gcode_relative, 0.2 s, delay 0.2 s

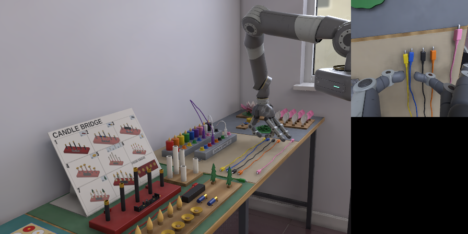R 190 -520 28, -3 3 -100, -66 75 5, 19, tips 0 -22 158, 30 125 157, 0 20 160, -30 124 157. Base. Camera 798 1182 570, -9 -97 -23, -99 10 -4

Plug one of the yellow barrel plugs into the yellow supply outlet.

G91 G1 X0.3 Y-0.1 Z0.2 A0.0 B0.0 C0.0 S18.5
